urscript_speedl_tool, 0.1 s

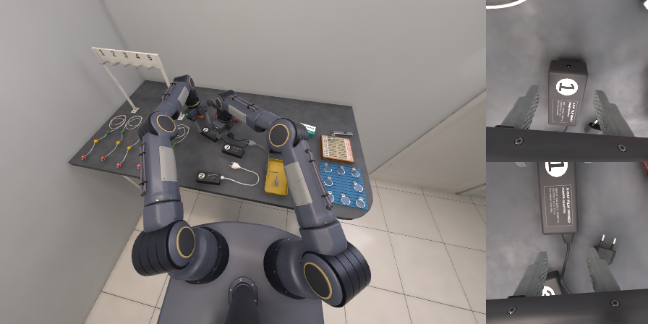R -108 622 576, -20 97 13, 54 0 84, 45. L -210 631 638, 22 96 -15, 57 0 82, 63. Camera 689, 0 84 54, 100 0 0

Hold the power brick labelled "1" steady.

speedl(in_tool([0.004, 0.001, 0.009, 0.02, 0.02, 0.04]), a=5) # right
rq_move(151) # right
speedl(in_tool([0.000, 0.000, 0.000, 0.00, 0.00, 0.00]), a=5) # left
rq_move(108) # left
